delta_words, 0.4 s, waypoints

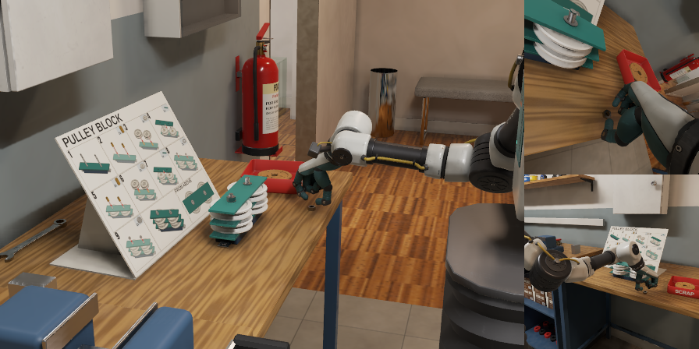R 117 619 1587, 1 100 0, -67 0 75, 16, tips 17 25 106, 17 68 108, 7 43 74, -10 40 66, -21 39 60. Base. Camera 1485, 0 33 95, 100 0 0

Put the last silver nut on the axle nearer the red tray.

R left 1 down 19 away 1 ccw 3t500499500i500501500m500500500r500500500l500500500 B500500500
